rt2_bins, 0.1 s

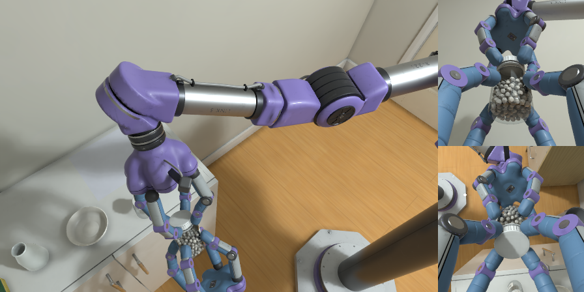R 760 -119 353, -14 48 -86, 90 -31 -31, 40, tips 0 -29 178, 30 0 179, 2 31 179, -29 1 179. L 749 -83 294, 27 -71 65, -88 9 47, 49, tips 0 35 179, 35 3 179, 3 -34 178, -34 -2 178. Camera 756 103 960, -16 -51 -84, -97 25 3

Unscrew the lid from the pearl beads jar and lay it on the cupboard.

0 128 128 128 128 127 129 223 128 128 128 127 129 127 127 128 128 128 128 128 128 128 128 128 128 128 211 128 128 128 128 128 128 128 128 128 128 128 128
